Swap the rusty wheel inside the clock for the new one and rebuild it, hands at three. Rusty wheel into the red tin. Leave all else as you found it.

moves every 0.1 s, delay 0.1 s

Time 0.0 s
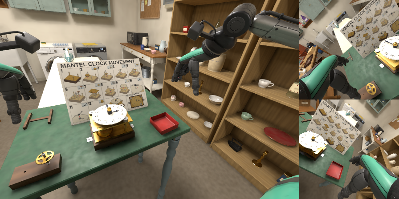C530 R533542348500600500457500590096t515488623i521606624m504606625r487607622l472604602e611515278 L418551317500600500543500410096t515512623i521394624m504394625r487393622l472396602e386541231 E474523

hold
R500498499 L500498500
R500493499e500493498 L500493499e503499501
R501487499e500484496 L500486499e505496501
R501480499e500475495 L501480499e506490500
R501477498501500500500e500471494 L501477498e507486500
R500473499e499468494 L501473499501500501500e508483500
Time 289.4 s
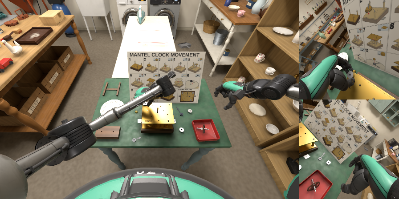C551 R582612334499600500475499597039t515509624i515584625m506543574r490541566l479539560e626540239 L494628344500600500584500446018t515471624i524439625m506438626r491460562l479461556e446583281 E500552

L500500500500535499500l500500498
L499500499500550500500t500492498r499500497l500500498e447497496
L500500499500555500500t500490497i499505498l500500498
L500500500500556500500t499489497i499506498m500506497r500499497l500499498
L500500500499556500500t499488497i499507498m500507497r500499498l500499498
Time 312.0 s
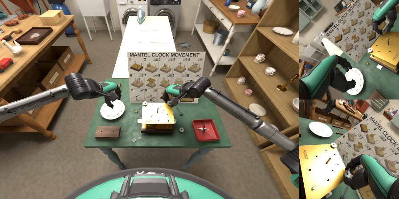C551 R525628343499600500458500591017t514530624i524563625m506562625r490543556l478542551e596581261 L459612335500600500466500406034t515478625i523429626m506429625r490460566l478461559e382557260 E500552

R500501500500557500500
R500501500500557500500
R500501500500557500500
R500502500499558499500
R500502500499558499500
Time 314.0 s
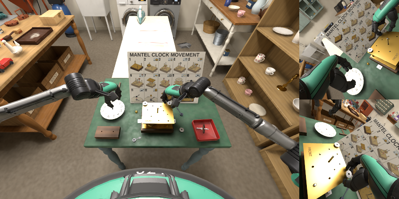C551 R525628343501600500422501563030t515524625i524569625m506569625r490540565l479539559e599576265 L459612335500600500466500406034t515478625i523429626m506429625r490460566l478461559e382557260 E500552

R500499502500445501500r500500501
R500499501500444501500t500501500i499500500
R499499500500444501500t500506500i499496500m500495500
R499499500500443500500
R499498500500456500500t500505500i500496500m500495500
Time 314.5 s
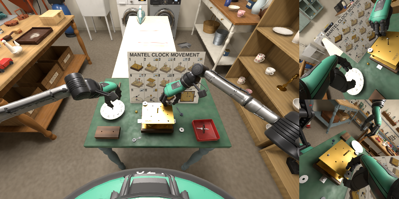C551 R525628343500600501404500473023t515528625i523566625m506565625r490540566l478539559e587571281 L459612335500600500466500406034t515478625i523429626m506429625r490460566l478461559e382557260 E500552

R499498500499478500500t499500500i500502500m500495500
R499499500499494500500t500500499m500495500
Rm500495500 L501499499
R501500500500513500500t500505499i500498500m500499499
R501500500500535500500t500510498i500495499m500498498r500501498l501500499
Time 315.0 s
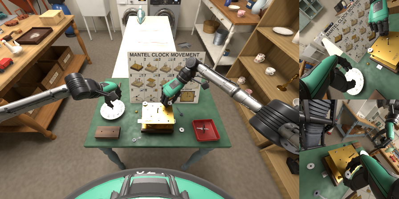C551 R525628344499600501409500459023t515527624i523567625m506561626r490540566l478539559e584570284 L459612334500600500466500406034t515478625i523429626m506429625r490460566l478461559e382557260 E500552

R501500500500551500500t501514497i500494499m500496497r500500497l501500497
R501499499499556500500t502513497i500495499m500494497
R500499498500556501500t503513496i499496499m500493497r500500497
R499499498500555501500t503513497i499495499r500500497l501500498e520509469
R498499498500554501500l501501498e506517470
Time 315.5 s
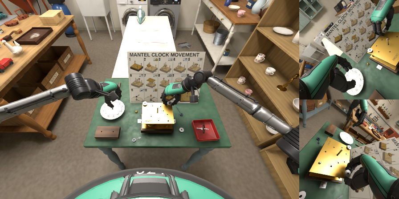C551 R526628344501600500412500548017t514531624i523564625m506562625r490540562l479539556e598575268 L459612334500600500466500406034t515478625i523429626m506429625r490460566l478461559e382557260 E500552

R498500499500554501500t504512497r500500497l500500498
R499499499500554501500l500500498
R499500499501556500500
R498500500500557500500r500501497l500501498
R498500500500557500500
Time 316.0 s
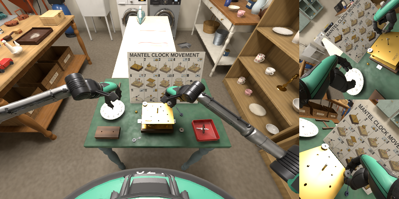C551 R525629343499600500488500599017t515531624i524564625m506562625r490540559l479540553e589587259 L459612335500600500466500406034t515478625i523429626m506429625r490460566l478461559e382557260 E500552

R499500500500557500500
R499500501500557499500r500501499l500501499
R499500501500557499500e444509517
R499500501500557499500
R499500501500548499500t502507498i500497499m500497499e454497519
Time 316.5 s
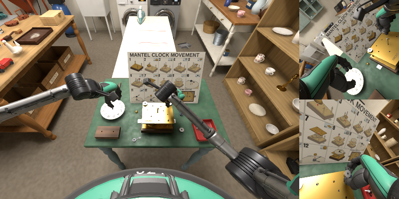C551 R525628343499600501576500566017t514530624i523564625m506561625r490542557l478541551e563594263 L460612335500600500466500406034t515478625i523429626m506429625r490460566l478461559e382557260 E500552

R499500501499528499500t501501500i500500499m500499500
R500500501500501499500t500499500i500501500m500501500
R501500501500472500500t501498500i500502500m500501499
R501500501500453500500t501498500i500503501m500502500
R500500500500445499500t501498500i500503501m500502500e556495486
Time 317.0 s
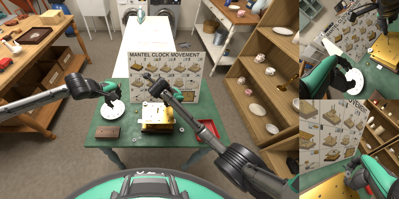C551 R525628344499600500568500573022t515527624i524566625m506563625r490542557l478541551e566594263 L459612335500600500466500406034t515478625i523429626m506429625r490460566l478461559e382557260 E500552

R500500500501443499500t500497500i500503500m500504500
R500500499501442500500t500497500i500501500m500503500
R500500499500443500500
R500500499500443500500t499498500
R501500500500444500500
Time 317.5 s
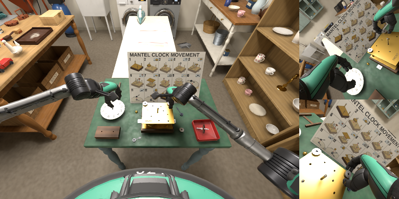C551 R525628343501600500476500597028t515525624i524568625m506567625r490542557l478541551e591586260 L459612335500600500466500406034t515478625i523429626m506429625r490460566l478461559e382557260 E500552

R501499500500445501500
R501499501500445501500
R501499501500446501500
R501499501500446501500m500502500r500499502l500499502
R500499501500445501500t500501500i500501500r500499504l500498504
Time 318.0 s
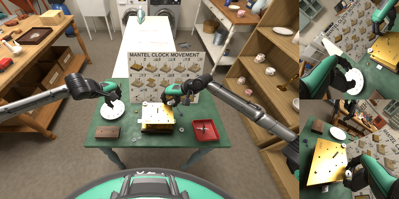C551 R526628343501600501407501538029t515524624i524568625m506567625r490541557l478541552e597574269 L459612335500600500466500406034t515478625i523429626m506429625r490460566l478461559e382557260 E500552

R499499501500443501500t500504500i500496500m500497500r500499509l501498508
R499499500500442501500t500505500i500495500
R499499500499449500500t500505500m500496500
R499499500499469500500t500504500i500495500m500496500
Rt500504500i500495500m500496500
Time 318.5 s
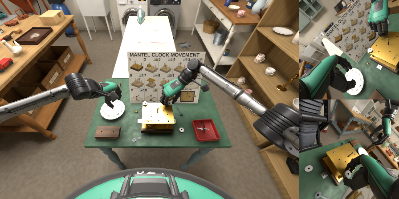C551 R525628343499600500411500455020t515528625i524563626m506563625r490540566l479539560e583570284 L460612334500600500466500406034t515478625i523429626m506429625r490460566l478461559e383557260 E500552

R500499499500498500500t500499500i500500499m500496500
Rt500502499i500498499m500499500
Rt501508498i499496499m500498499r500500499l500500499
Rt501513497i499494499m500497498r500500497l500500497
Rm500496498
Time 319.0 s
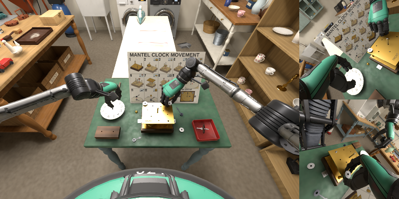C551 R525628343499600501411500454018t515529624i524562625m506562625r490540565l479539559e582570285 L459612334500600500466500406034t515478625i523429626m506429625r490460566l478461559e382557260 E500552

Rr500500497l501500497
R500499499500501500500i499494498m500495498r500500497l501501498
R500500500500516500500l501501498
R500500500500536500500r500500497l500500498
R501500500500551500500t501512497r500500497l500500498
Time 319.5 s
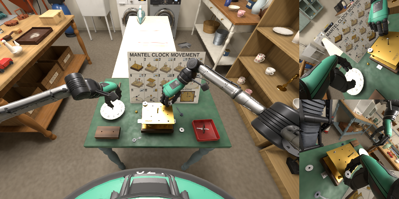C551 R525628343500600500401500485017t515529624i524561625m507562625r490540560l479540554e587572280 L459612334500600500466500406034t515478625i523429626m506429625r490460566l478461559e382557260 E500552

R501500499500556501500t501513496m499495498l500500498e536506465
R501500500500556501500t502514496i499493498m499494498r500501497l500501498
R500500500500554501500t503515496m499493497l500501498e518509470
R500500500500553501500t503514496e504519471
R500500500500554500500r499501499l500501499
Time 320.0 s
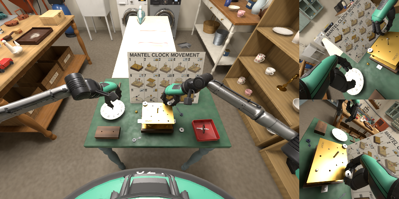C551 R525628343500600500424500565017t514530624i524561625m506562625r491541557l479541552e598577264 L459612335500600500466500406034t515478625i523429626m506429625r490460566l478461559e382557260 E500552

R500500500500555500500t503514496
R500500500500556500500
R501500500500557500500r500502499
R501500500500557499500
R501500500499557499500
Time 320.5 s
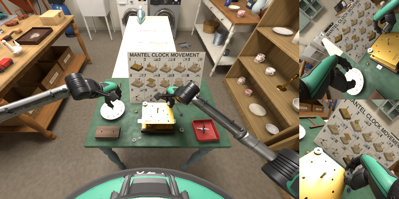C551 R525628343498600501509500600017t515530624i525562625m506562625r490543556l478542551e584590258 L459612335500600500466500406034t515478625i523429626m506429625r490460566l478461559e382557260 E500552

R500500500499557499500
R500500500499557499500e445507518
R500500500499557499500
R500500500499545499500t501507498i499496499m500497499
R500500499498526499500t500501500i500501500m500501500
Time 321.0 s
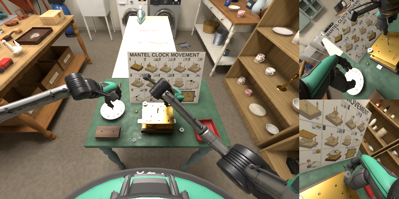C551 R525628344499600502588500548017t514529624i524561625m506562625r490543556l478542551e559594265 L460612334500600500466500406034t515478625i523429626m506429625r490460566l478461559e382557260 E500552

R501500499499498499500t501499500m500501500
R501500500499469499500t501499500i500502500m500502500e532501493
R501500500500450499500t501498500i500502500m500502500
R501500499500444499500t500498500i500503500m500503500
R500500499500443500500t499496500i500506500m500505500r500498504l500499501e557488488
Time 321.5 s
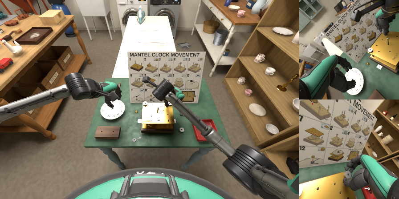C551 R525628344500600500543500590024t515526625i525565625m506565625r490543556l478542551e572593262 L459612335500600500466500406034t515478625i523429626m506429625r490460566l478461559e382557260 E500552

R499500499500443500500r500499503l501498505
R500500500500443500500t500498500i499504500r500498507l500499504
R500500500500443500500r500500504l500499503
R500500500500443500500r500500504l500500502
R500500500500444501500r500500502
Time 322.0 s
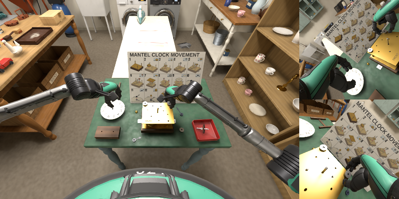C551 R525628343501600500456501590030t516524624i524569625m506569625r490541562l478540556e595582261 L459612335500600500466500406034t515478625i523429626m506429625r490460566l478461559e382557260 E500552

R501499500500445501500t499501500r500500502l500500502
R501499501500446501500r500500502
R501500501500446501500r500500502l500500502
R500499501500444501500r500499501
R499499500500443501500t500504500i500496500m501497500r500499501l501499502
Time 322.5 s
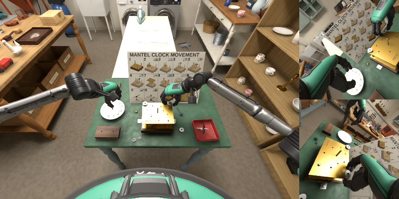C551 R526628344501600501402501517030t515525624i523570625m506569625r490541565l478540558e595573273 L459612335500600500466500406034t515478625i523429626m506429625r490460566l478461559e382557260 E500552

R498499500500443501500t500505500i500495500m501496500
R499499500499451501500t500505500i500495500
R499499500499471500500t500505500i501500500m500496500
Rt500499500i500501500m500496501
Ri500502500m500496501
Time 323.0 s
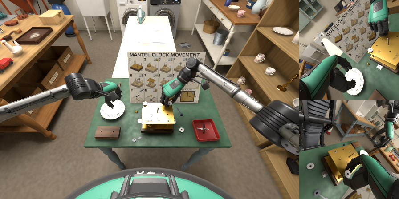C551 R525628344499600501411500454022t515528625i524566625m507563626r490540566l479539560e582570285 L460612334500600500466500406034t515478625i523429626m506429625r490460566l478461559e382557260 E500552

R500499499500508500500m500495500
R500500500500528500500t500506499i500497500m500499499l500500499
R501500500500546500500t501512498i499495499m499498498r500500497l500500498
R502500500499555500500t501514497i499494499m499497498l501500497
R501500498500556501500t503513497m499495498r500500497e533504467
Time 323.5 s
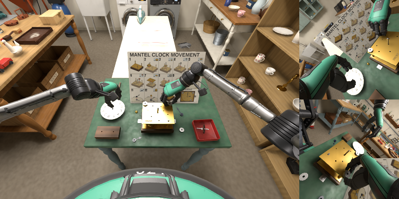C551 R526628344501600500401501516017t513531624i523564625m506562625r490540564l479539557e592573275 L459612334500600500466500406034t515478625i523429626m506429625r490460566l478461559e382557260 E500552

R499499498500555501500t503512496i499494498r500500497l501501497e523507468
R498500498500554501500t504513496i499493498m500494497r500500497e510516469
R498500499500554501500r500500497l500500498
R498499499501555501500r500500497l500500498
R498499499501556500500m500495498l500500498
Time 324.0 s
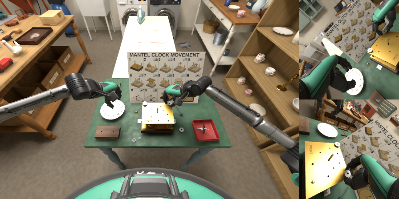C551 R526628343500600500455500589017t513531624i523564625m506561625r491540559l479539554e597580262 L459612334500600500466500406034t515478625i523429626m506429625r490460566l478461559e382557260 E500552

R498500500500556500500r500501497l500501498
R498500500500557500500
R499500500500557500500
R499500501500557500500t505513496r499501499l500501499
R499500501500557499500e444511514
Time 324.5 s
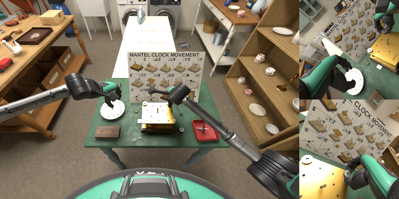C551 R526628343498600500548501588017t513531624i523564625m506561624r490541557l479541552e576593260 L459612335500600500466500406034t515478625i523429626m506429625r490460566l478461559e382557260 E500552

R499500501500557499500e445503520
R499500501500553499500t504510498i499496499m500497499
R499500501500534499500t501503500i500499500m500499500
R499500501500510499500t500499500i500501500m500501500
R501500502500480499500i500502500m500501500
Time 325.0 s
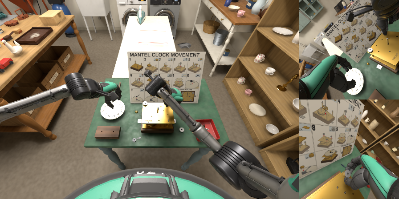C551 R525628343499600501588500547018t512530624i523564625m506562625r490542557l478541552e557593266 L460612335500600500466500406034t515478625i523429626m506429625r490460566l478461559e383557260 E500552

R501500501500457499500t501498500i500502500m500502500e543500489
R501500501500446499500t501498500i500503500m500502500
R500500500500443500500t500497500i500503500m500504500
R500500500500443500500e556484490
R500500499500443500500t499498500
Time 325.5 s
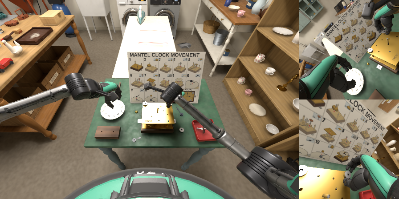C551 R525628344500600500522500598027t514525624i523568625m506566625r490542557l478541552e581591260 L459612335500600500466500406034t515478625i523429626m506429625r490460566l478461559e382557260 E500552

R501500499500443500500
R500500500500443500500
R501500500501444501500t499499500
R501499501500445501500
R501499501500446501500t499499499
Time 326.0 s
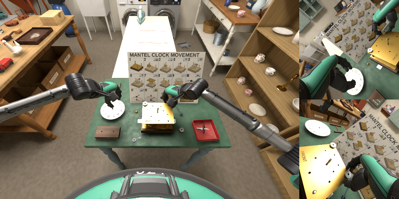C551 R525629343501600500431501573028t513525624i523568625m506567625r490542557l478541552e598577264 L459612335500600500466500406034t515478625i523429626m506429625r490460566l478461559e382557260 E500552

R501499502500446501500r500500501l500499501
R500500501500445501500t501500500m500502500r500499504l500500503
R499499501500444501500t502501501i500498500m500498500r500499509l501498508
R499499500500443501500t502504501i500496500m500496500r500499508
R499499500500445500500t501505500i500496500
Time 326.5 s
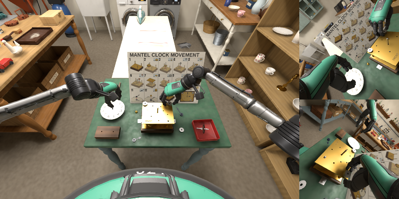C551 R525629344500600501401500486026t514525624i523567625m506566625r490540564l479539558e590572278 L459612335500600500466500406034t515478625i523429626m506429625r490460566l478461559e382557260 E500552

R499499500499462500500t501506500i500495500m500495500
R499499500499483500500t500505500i500495500m500495500
Rt500499500i500495500
Rt500503499i500499499m500500499
Rt501509498i500497499m500498499r500500499l500500499
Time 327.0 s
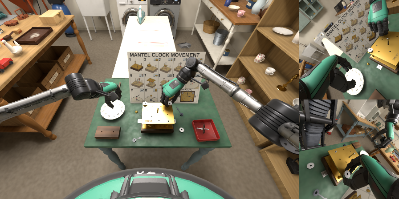C551 R525628344499600501411500454020t515527625i524563626m506561625r490540566l479539560e582569285 L459612335500600500466500406034t515478625i523429626m506429625r490460566l478461559e382557260 E500552

Rt501515496i499495498m500496498r500500497l500500497
R500499500t501516496i499493498m500494498l501500497
Ri499492498m500493498r500500497
R500499499r500500497l501501497
R500499499500510500500m500493497
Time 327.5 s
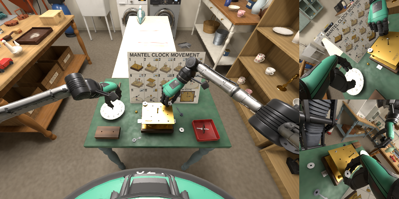C551 R525628344500600500411500455017t515529624i524562626m506561625r490540561l479540555e582569285 L459612334500600500466500406034t515478625i523429626m506429625r490460566l478461559e382557260 E500552

R500500499500530500500r500500497
R501500499500548500500r500501497l500500498
R501500499500555501500
R501500499500556501500t503515496r500501497l500500498
R500500499500555501500
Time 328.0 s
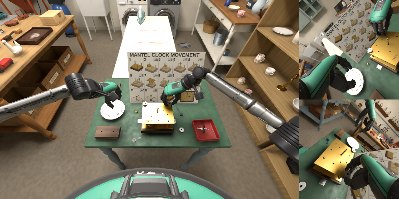C551 R525629344500600500404500527017t513530624i524562625m506561625r490541558l479540553e596574271 L459612335500600500466500406034t515478625i523429626m506429625r490460566l478461559e382557260 E500552

R500500499500554500500e509515472
R500500499500553500500r500501499l500501499
R500500500500554500500
R500500500500555500500
R500500500500557500500t504514496r499501499l500501499
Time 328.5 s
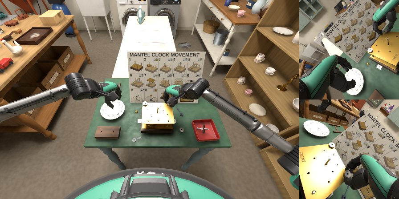C551 R525628344499600500474500597017t514530624i524562626m506561625r490542556l478541551e594583260 L459612335500600500466500406034t515478625i523429626m506429625r490460566l478461559e382557260 E500552

R500500500500557500500
R500500500500557499500
R500500500500557499500
R499500500499557499500
R499500500499557499500e444502520
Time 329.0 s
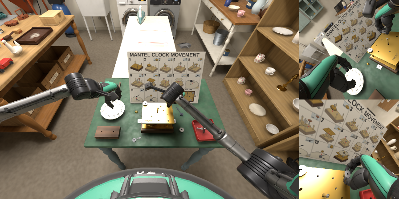C551 R525628344498600501566501575017t515529624i524562625m506561625r489543556l478542551e570594261 L459612335500600500466500406034t515478625i523429626m506429625r490460566l478461559e382557260 E500552

R499500500499551499500t502510497i499496498m500496498
R499500500499532499500t501502500i500499500m500499500
R500500500499507499500t500499500i500501500m500501500
R500500500500477499500t501498500i500502500m500501500
R500500500500455499500t501498500i500502500m500502500e546500489
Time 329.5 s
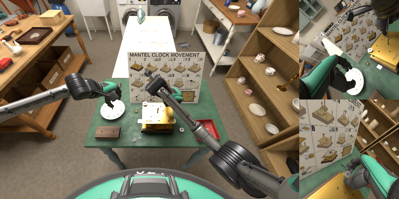C551 R525628344499600501578500563021t515527625i524563625m506563625r489543556l478542551e560594265 L460612335500600500466500406034t515478625i523429626m506429625r490460566l478461559e383557260 E500552

R501500500500445499500t501498500i500503500m500502500
R501500500500443499500t500495500i500506500m500506500r500499502l500499501
R500500500500443499500r501497503l501498505
R500500499500443500500r500498506l500499504e552478494
R500500499500443500500r500499504l501498504
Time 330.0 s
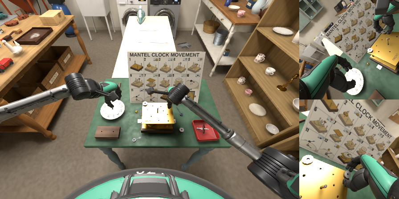C551 R525628343501600500500500600031t515523625i524570625m506569625r490540559l478540554e587588260 L459612335500600500466500406034t515478625i523429626m506429625r490460566l478461559e382557260 E500552

R501500500500443501500l501499504
R501500500500445501500t499500500r500501504l501499504
R502500501500446501500i500499500
R501500501500446501500
R501499502500446501500t500501500r500500502l500500501
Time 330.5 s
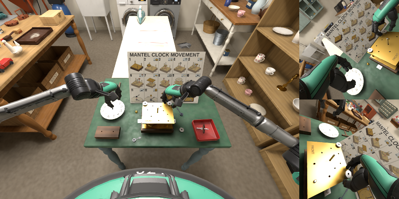C551 R525628343501600500418500557032t515523624i524569625m506569625r490541565l479539559e599575266 L459612335500600500466500406034t515478625i523429626m506429625r490460566l478461559e382557260 E500552

R500499501500445501500t500502500i499500500
R499499501500444501500t500503500i499497500m500497500r500499501
R499499500500443500500t500505500i500495500m500495500
R499499500500446500500t500505500m500495500
R499499500499464500500t500505500i500495500m500495500
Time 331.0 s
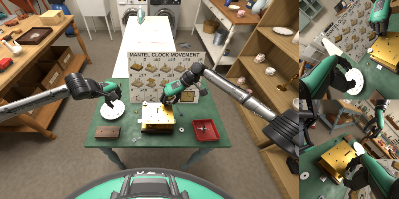C551 R526628343500600502406500466023t515527624i524565625m506565625r490540566l478539560e586570282 L459612334500600500466500406034t515478625i523429626m506429625r490460566l478461559e382557260 E500552

R499499500499485500500t500505500i500495500m500495500
Rt500500499i500495500m500495500
R501499499500503500500t500502499i500499499m500499499
R501500500500522500500t501508498i499497499m500497498r500500499l500500499
R501500500499542500500t501515496i499496498m500495497r500500497l501500497
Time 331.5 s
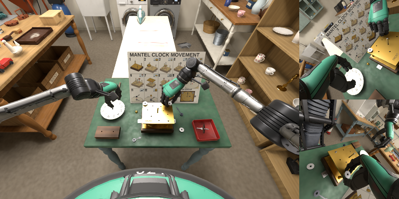C551 R525628343500600501407500464019t515528624i524562625m506562625r490540566l478539559e585570283 L460612334500600500466500406034t515478625i523429626m506429625r490460566l478461559e382557260 E500552

R501499500499554500500t502516496i499493498m500493497
R501499500500556500500r500500497l501501497
R500499499500555501500r500500497l501501497
R499500499500554501500t502513496m499492497e514512470
R500500500500554501500r500500497l500500498
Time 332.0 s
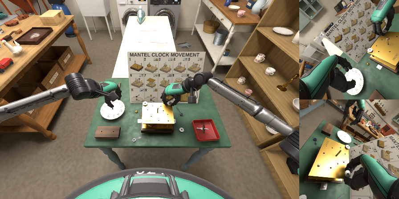C551 R525628343500600500416500554017t514531624i524562625m507563625r490540561l479540555e598575267 L459612335500600500466500406034t515478625i523429626m506429625r490460566l478461559e382557260 E500552

R500499500500555500500r500501497l500500498e491524477
R500500500501555500500
R500500500501556500500r500501498l500501498
R500500500500557500500
R500500501500558500500
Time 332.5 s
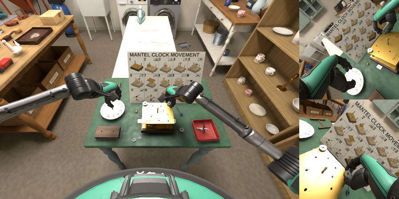C551 R525628343499600500495500600017t515530624i524562625m506562625r490541558l479541552e588588259 L459612335500600500466500406034t515478625i523429626m506429625r490460566l478461559e382557260 E500552

R500500500500557499500r500501498l500501499
R500500500499557499500e444513513
R500500500499557499500e447504520
R500500500499556499500t502512497i498494498m500494498r500501500
R500500500499540499500t501505499i499498499m500498499
